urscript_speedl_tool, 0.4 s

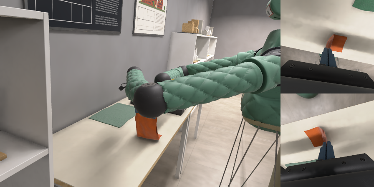R 116 445 1108, -11 99 5, -41 1 -91, 2. L 20 434 1153, 16 99 -7, 40 0 92, 2. Base. Camera 618, 2 28 96, 100 -8 0

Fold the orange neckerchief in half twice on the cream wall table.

speedl(in_tool([0.007, 0.082, 0.061, 0.00, 0.00, 0.00]), a=5) # right
rq_move(255) # right
speedl(in_tool([0.012, -0.084, 0.063, 0.01, 0.00, 0.00]), a=5) # left
rq_move(255) # left
set_base([0.000, 0.000, -0.002])
